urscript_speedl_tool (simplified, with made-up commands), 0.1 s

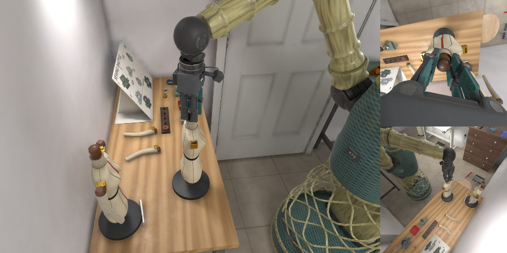R 4 464 579, 0 100 1, -33 1 -94, 26. Base. Camera 1614, 0 67 74, 100 0 0

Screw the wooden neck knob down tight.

speedl(in_tool([0.002, 0.002, 0.001, -0.01, 0.00, 1.95]), a=5)
rq_move(223)
set_base([0.000, 0.000, 0.00])
